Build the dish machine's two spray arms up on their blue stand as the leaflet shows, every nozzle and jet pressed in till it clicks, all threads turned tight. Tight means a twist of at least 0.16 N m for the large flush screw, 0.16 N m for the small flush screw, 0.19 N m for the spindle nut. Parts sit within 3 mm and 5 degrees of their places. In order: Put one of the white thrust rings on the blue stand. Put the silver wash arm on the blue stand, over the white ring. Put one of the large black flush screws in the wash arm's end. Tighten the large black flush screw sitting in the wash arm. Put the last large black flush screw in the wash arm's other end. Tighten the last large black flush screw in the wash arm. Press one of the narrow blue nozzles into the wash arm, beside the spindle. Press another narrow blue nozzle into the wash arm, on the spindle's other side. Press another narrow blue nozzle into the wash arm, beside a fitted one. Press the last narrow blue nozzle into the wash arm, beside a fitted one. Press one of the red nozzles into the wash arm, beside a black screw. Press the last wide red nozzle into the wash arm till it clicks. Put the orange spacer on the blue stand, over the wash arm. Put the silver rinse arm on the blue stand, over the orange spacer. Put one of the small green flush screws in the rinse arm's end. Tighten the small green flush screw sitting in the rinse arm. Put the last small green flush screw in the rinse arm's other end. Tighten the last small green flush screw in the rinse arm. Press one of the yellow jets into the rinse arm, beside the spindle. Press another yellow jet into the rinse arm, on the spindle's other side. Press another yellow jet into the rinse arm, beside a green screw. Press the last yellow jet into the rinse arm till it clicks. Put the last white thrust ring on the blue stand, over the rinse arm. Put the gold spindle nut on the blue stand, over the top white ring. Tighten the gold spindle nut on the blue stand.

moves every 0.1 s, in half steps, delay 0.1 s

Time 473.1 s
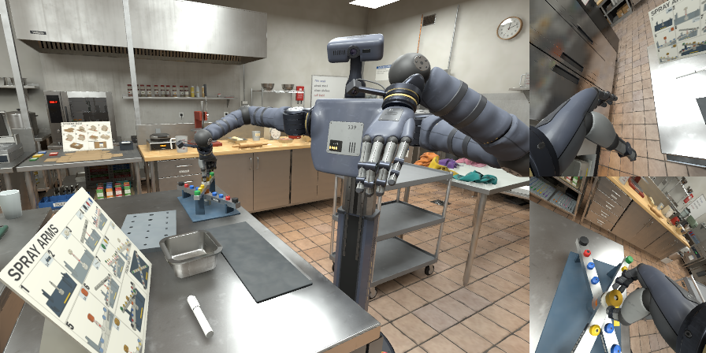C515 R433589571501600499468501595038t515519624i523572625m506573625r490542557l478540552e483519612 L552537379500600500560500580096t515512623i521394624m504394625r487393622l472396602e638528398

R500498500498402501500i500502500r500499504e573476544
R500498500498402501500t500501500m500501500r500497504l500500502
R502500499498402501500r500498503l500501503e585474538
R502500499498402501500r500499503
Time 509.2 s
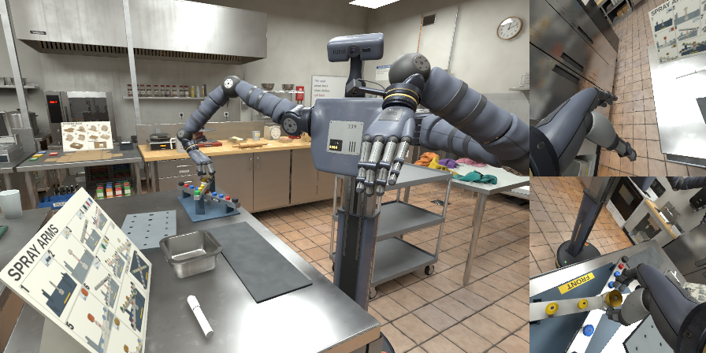C515 R433590571501600500590499455040t515519625i524574625m506574625r490540566l478539559e466489579 L552537379500600500560500580096t515512623i521394624m504394625r487393622l472396602e638528398

hold
hold
hold
R500500500500502500500t500506500i500495500m500495500
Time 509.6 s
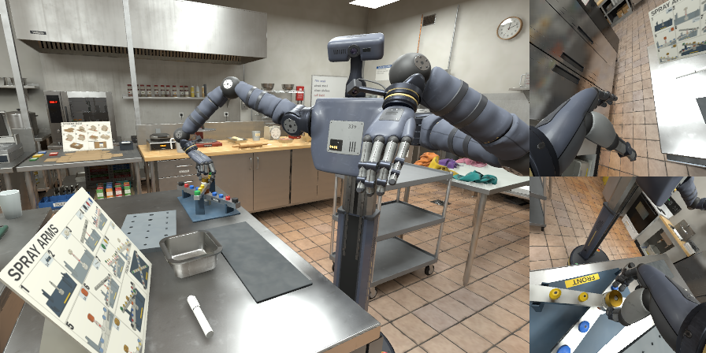C515 R434590571501600500592499461040t515519625i524574625m506574625r490540566l478539559e465489579 L552537379500600500560500580096t515512623i521394624m504394625r487393622l472396602e638528398

R500500500500504500500
R500500500500504500500i499495500
R502500499500504500500t500501500i499500500m500501500
R502500499500508500500t501508498i499498499m500498499r500500499l500500499
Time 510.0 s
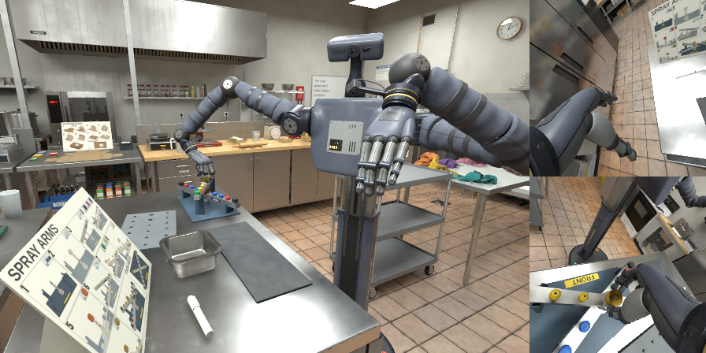C515 R433590571501600500591499458032t515522625i523570625m506570625r490540566l478539559e465489579 L552537379500600500560500580096t515512623i521394624m504394625r487393622l472396602e638528398

R502498499500516500500t501517496i499494499m500494498r500500497l501500497
R502500499500550500500t502525492i499489497m500489496
R504500499502586499500t503525492r500500497
R506498498500602500500t503521494i499491498m500493498r500500497l501500498e526470516
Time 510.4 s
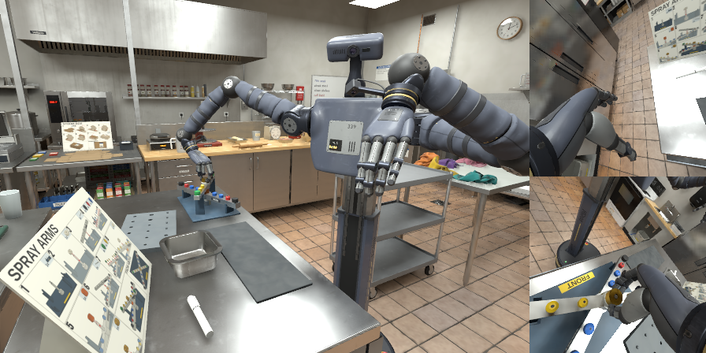C515 R433590571501600500563499422025t514526624i523567624m506566624r490540562l479539556e468487582 L552537379500600500560500580096t515512623i521394624m504394625r487393622l472396602e638528398

R505498497500606500500i499492498l501500498
R504498495502608499500t504519495m500494499r500500497l500500498
R504498495502606499500t504517496i499494499m500496499r500500497l500500498
R504498495500606500500t504515496i500495499m500497499l500500498
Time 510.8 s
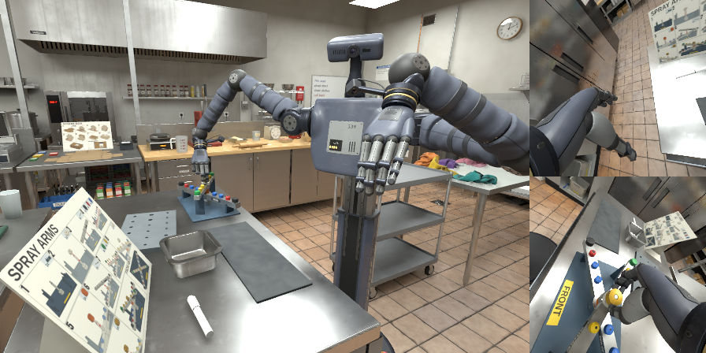C515 R433590571501600500498500400025t513525624i523566625m506565624r490540559l479539554e475479585 L552537379500600500560500580096t515512623i521394624m504394625r487393622l472396602e638528398

R504498495500606500500t504513497i500497499m500498499r500501498l500501498
R501498494500602500500t504512498m500499500r500501498
R499498496501594502500t504510498i499498500l500501499e558484548
R501498494500570500500i499499500r500501499l500501499
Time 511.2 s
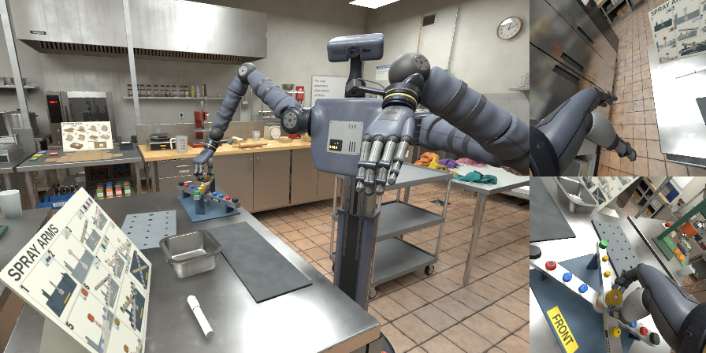C515 R433590571500600500430500429027t514524625i524566625m507566624r490541557l479540552e486473593 L552537379500600500560500580096t515512623i521394624m504394625r487393622l472396602e638528398

R504498495499538498500t503510498m499500500
R501498494500522500500r499501499l500501499e529510531
R499498496500518500500t504509498r499502499
R503498493502516499500m500499500
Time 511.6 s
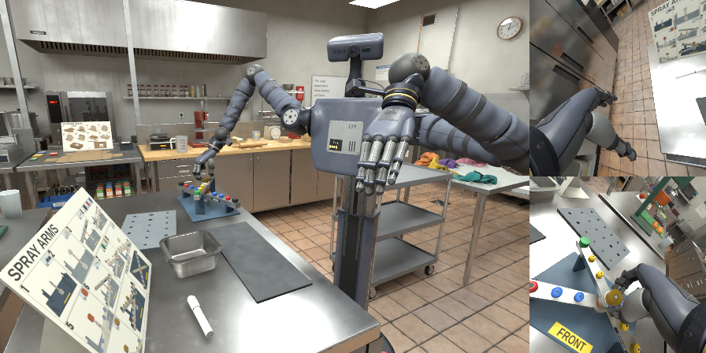C515 R433590571501600499416501447027t514525624i523567625m506566624r490542556l478542551e492476601 L552537379500600500560500580096t515512623i521394624m504394625r487393622l472396602e638528398

R503498493502514499500t504510498i500497500
R501498494500514500500t504511497i500497499m501498499
R499500496500516500500i500496499m500497499
R499498496500516500500t503510498
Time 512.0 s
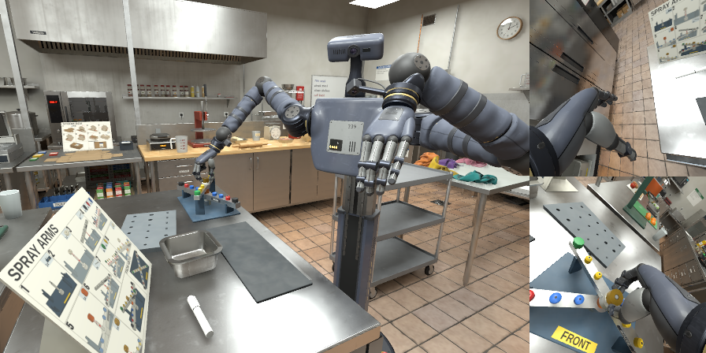C515 R433590571501600500409501458027t515525624i523567625m506567625r490543556l478542551e503489616 L552537380500600500560500580096t515512623i521394624m504394625r487393622l472396602e638528398

R498498494500516500500t503511498m500496499
R498498494500516500500t503514497i499495499m500495498e513522515
R499498496500516500500
R499498496500518500500t504514497m500496499
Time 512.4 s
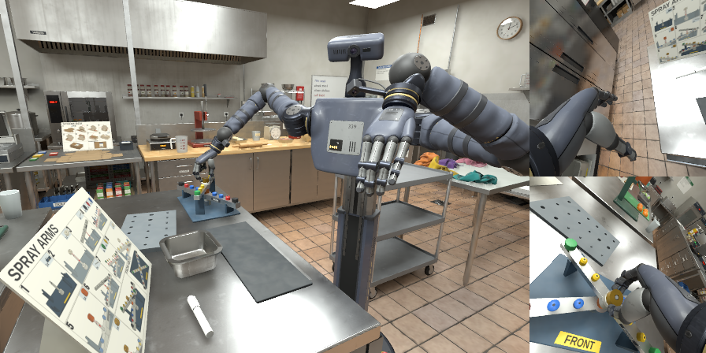C515 R433590571502600500405501469026t515525624i523567625m506566624r490543556l478542551e506495620 L552537379500600500560500580096t515512623i521394624m504394625r487393622l472396602e638528398

R499500496500542500500t503512497i500496499
R499500496500574500500m500497499
R498498497501568502500t503511498
R498498497501534502500t503510498i499496499
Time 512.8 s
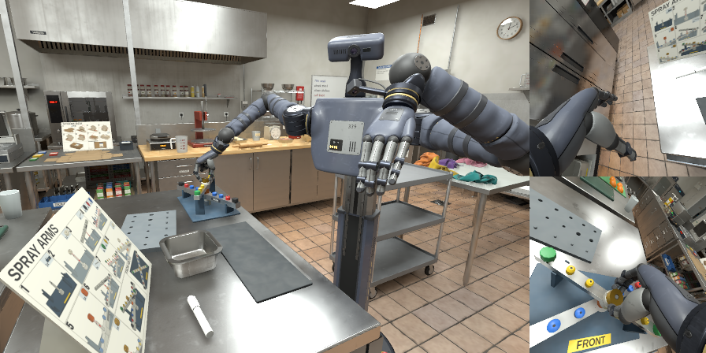C515 R433590571501600499401501511026t514525624i524567625m506567625r490543556l478542551e506505623 L552537379500600500560500580096t515512623i521394624m504394625r487393622l472396602e638528398

hold
Ri499497499
R498498497t503510498
R498498497500504500500t504520494i499492498m500492497r500500501l501500501
